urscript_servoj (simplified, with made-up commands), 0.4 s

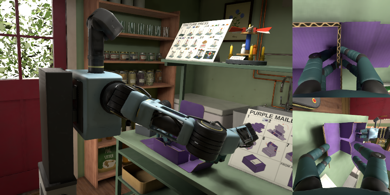R joints 59 61 -70 83 129 -71 -85, 490 -213 101, -3 78 -62, -3 62 78, 57, tips 18 -35 131, 19 38 131, -19 39 131, -19 -35 131. L joints 67 32 -84 96 65 -84 -24, 480 97 19, 10 0 -99, -3 100 0, 0, tips 18 2 130, 19 -11 130, -19 -6 126, -19 7 126. Torso joints 732. Base. Camera -263 -915 518, 51 84 -18, 86 -51 4
right: servoj([1.0329, 1.0673, -1.2137, 1.4572, 2.2432, -1.2314, -1.4870])
right: rq_move(125)
right: set_thumb([0.018, -0.035, 0.131])
right: set_index([0.019, 0.038, 0.131])
right: set_middle([-0.019, 0.039, 0.131])
right: set_ring([-0.019, -0.035, 0.131])
left: servoj([1.1719, 0.5621, -1.4589, 1.6784, 1.1316, -1.4582, -0.4262])
left: rq_move(255)
left: set_thumb([0.018, 0.002, 0.130])
left: set_index([0.019, -0.011, 0.130])
left: set_middle([-0.019, -0.006, 0.126])
left: set_ring([-0.019, 0.007, 0.126])
set_torso([0.732])
set_base([0.000, 0.000, 0.0000])

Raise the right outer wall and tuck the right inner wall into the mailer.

right: servoj([1.1110, 1.0647, -1.2624, 1.5291, 2.0467, -1.2378, -1.3356])
right: rq_move(129)
right: set_thumb([0.019, -0.035, 0.132])
right: set_index([0.019, 0.037, 0.131])
right: set_middle([-0.019, 0.038, 0.131])
left: servoj([1.1625, 0.5503, -1.4669, 1.6551, 1.1269, -1.4467, -0.4331])
left: set_thumb([0.018, -0.012, 0.122])
left: set_index([0.019, 0.004, 0.123])
left: set_middle([-0.019, 0.006, 0.120])
left: set_ring([-0.019, -0.005, 0.120])
set_torso([0.731])
set_base([0.000, 0.000, 0.0001])
